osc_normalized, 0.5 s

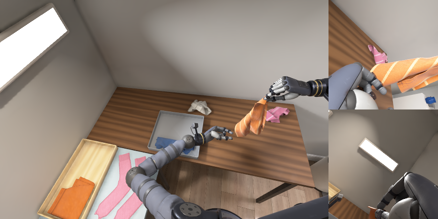R 564 -36 422, -5 74 -67, -4 67 74, 0, tips 15 40 123, 17 53 124, 7 45 63, -10 43 56, -22 42 51. L 509 68 182, -15 -99 5, -93 16 32, 14, tips 15 -26 125, 15 -67 125, 6 -43 74, -10 -40 66, -21 -39 60. Base. Camera 54 213 972, 58 24 -78, 21 -97 -14

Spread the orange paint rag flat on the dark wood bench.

[0.000, 0.000, 0.000, 0.000, 0.000, 0.000, 1.00, 0.000, 0.000, 0.000, 0.000, 0.000, 0.000, 0.000, 0.000, 0.000, 0.000, 0.000, 0.000, 0.000, 0.000, 0.000, -0.060, -0.030, -0.042, -0.363, 0.347, 0.018, 0.74, 0.001, -0.007, 0.000, 0.001, 0.009, 0.000, 0.000, 0.000, 0.000, 0.000, 0.000, 0.000, 0.000, 0.000, 0.000, 0.000, 0.000, 0.000]
